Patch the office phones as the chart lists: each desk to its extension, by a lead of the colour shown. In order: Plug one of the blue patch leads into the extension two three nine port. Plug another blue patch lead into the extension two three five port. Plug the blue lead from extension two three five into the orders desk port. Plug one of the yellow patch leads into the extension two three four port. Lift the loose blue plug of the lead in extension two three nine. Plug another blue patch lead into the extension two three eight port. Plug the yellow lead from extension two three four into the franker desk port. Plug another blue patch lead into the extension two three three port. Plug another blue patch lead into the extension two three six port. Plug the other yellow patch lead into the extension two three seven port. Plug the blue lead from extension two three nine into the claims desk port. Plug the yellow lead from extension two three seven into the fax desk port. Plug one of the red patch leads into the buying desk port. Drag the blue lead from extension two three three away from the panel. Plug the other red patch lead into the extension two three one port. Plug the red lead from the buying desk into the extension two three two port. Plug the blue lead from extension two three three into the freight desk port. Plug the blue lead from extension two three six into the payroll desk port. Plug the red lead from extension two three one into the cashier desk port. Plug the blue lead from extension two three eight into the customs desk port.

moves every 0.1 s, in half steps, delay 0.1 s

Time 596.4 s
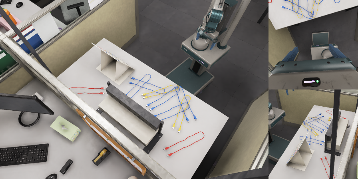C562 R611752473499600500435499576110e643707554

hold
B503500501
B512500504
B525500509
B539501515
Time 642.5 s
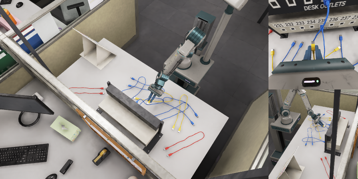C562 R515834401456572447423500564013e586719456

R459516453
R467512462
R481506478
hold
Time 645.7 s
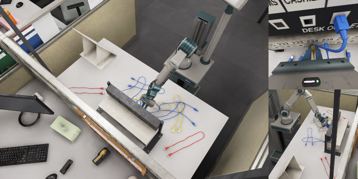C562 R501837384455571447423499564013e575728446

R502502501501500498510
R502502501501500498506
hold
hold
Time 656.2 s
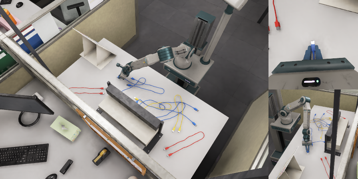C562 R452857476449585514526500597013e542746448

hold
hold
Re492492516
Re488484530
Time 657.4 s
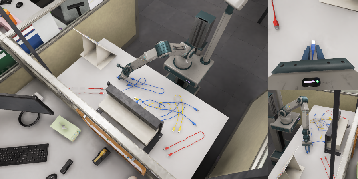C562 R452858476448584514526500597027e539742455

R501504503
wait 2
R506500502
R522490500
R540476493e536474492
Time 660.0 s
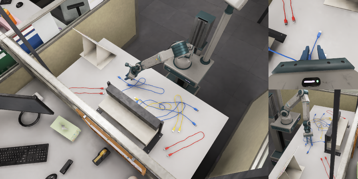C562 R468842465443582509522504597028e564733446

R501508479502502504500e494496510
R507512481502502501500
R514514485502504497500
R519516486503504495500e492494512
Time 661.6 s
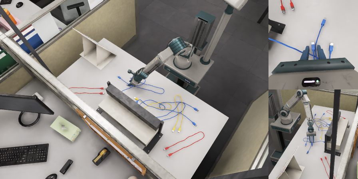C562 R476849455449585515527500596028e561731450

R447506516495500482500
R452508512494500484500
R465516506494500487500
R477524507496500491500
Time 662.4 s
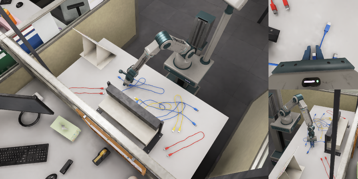C562 R464856458462592511528500596018e540734467

hold
hold
R500500500500500500505
hold
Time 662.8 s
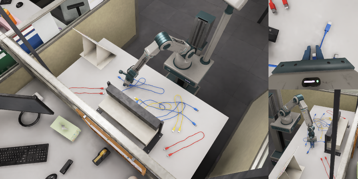C562 R464857458462592511528500596020e540734467

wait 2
R506500499
R517500496
R523500493
R526500493
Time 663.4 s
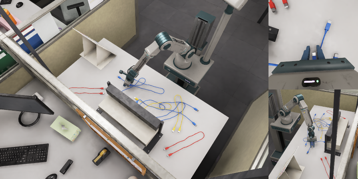C562 R465857458462592511528500596023e541734466

R526500493
R526500493
R526500493
R525500495
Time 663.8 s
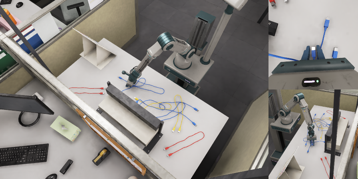C562 R470857456462592511528500596023e544733463

R519500496
R511502498
hold
R500500500
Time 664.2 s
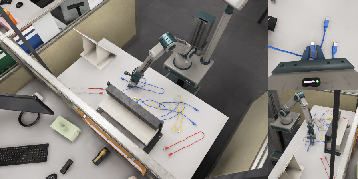C562 R475858455462592511528500596023e547732462

hold
R501498498
R504500498
R505500496
R504500498
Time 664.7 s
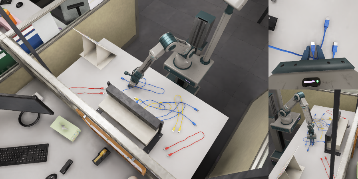C562 R475857455462592511528500596023e547732461

hold
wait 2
R500500500500500500477
hold
hold
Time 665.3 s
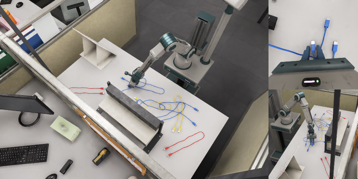C562 R475857455462592511528500596023e547732461

hold
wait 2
R500476500
R500452500500498500500
R500430496499490502500
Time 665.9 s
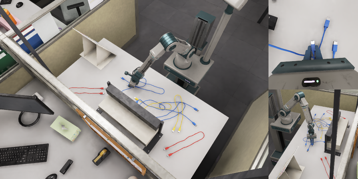C562 R475856455462592511528500596013e548731462

R500428488501480503500
R500442481502472504500
R502462478502466504500
R502476475500464504500
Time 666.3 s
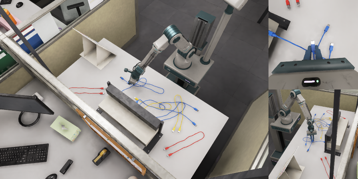C562 R476843452459591506516500599013e554723470

R502482475498462506500
R502486475498462506500
R502490475500462504500
R503490473500464504500
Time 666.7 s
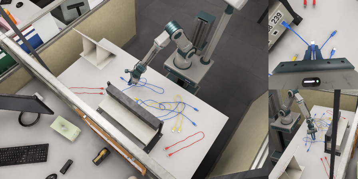C562 R476839447456590495489500599013e555720476

R503492473497462505500
R503494473497462505500
R502494475498464503500
R501496472498464503500
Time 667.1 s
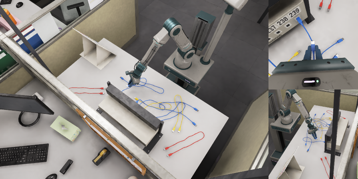C562 R477837442456588482463500593013e553720483

R501496472498466503500
R499496471497466505500
R497496467497468505500
R494498465496468502500
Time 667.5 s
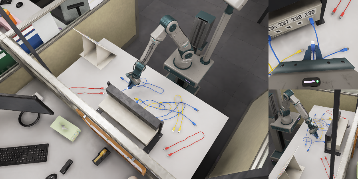C562 R477836437459587472444500583013e548721491

R490500463496470502500
R480502457496476502500
R473508449497482501500
R469510452
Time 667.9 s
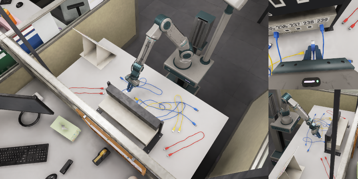C562 R475836429465585461426500567013e539726498

R472510463
R483504478
hold
hold
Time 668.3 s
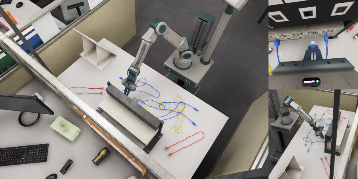C562 R469838421467585459423501564013e533731496

hold
R495504497502498501500
R488506492504498500500
R488504490
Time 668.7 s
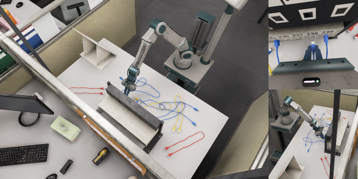C562 R469838420466585459423500564013e533731495

R489500488
R491500492
R491500492
R494500491
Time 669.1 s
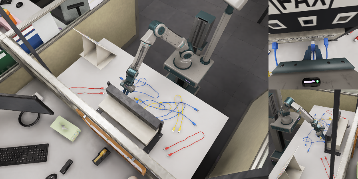C562 R466839418466586461423499564013e531733494

R494498491
R494498491
R490500489
R490500486
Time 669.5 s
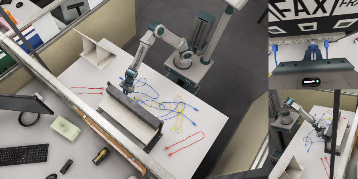C562 R465839417467586461423499564013e530734493

R488500485
R488502485
R486502484
R487502487
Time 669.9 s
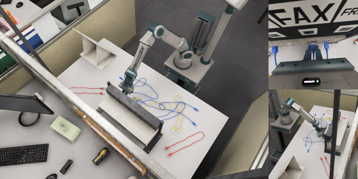C562 R464839416467586462423499564013e529735492

hold
R497502498
R501500503
R502500504
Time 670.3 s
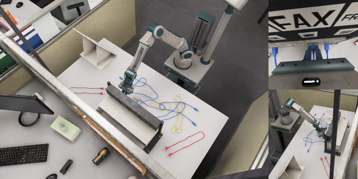C562 R464839415467586461423499564013e529736492

R503500502500500500500
hold
hold
R501500503500500500515
hold
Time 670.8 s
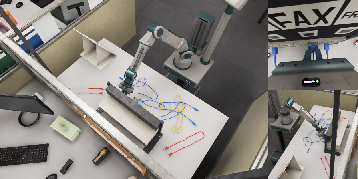C562 R464839415466586461423499564013e529735492

hold
hold
hold
hold
R507492507
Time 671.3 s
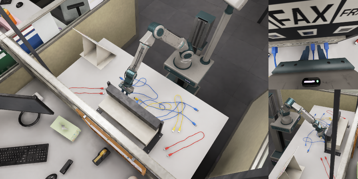C562 R464839415466586461423499564028e529735492

R520478520
R533462533501504498500
R543454540501512498500
R548456533502522497500e569446496
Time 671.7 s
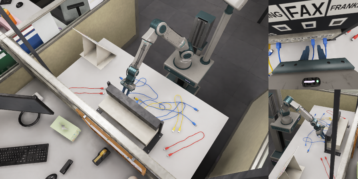C562 R468834420466586462425499566028e533731495

R545466522504532498500e571452474
R538474510505538496500e569462459
R535478505502538497500e565470454
R534478503502538497500
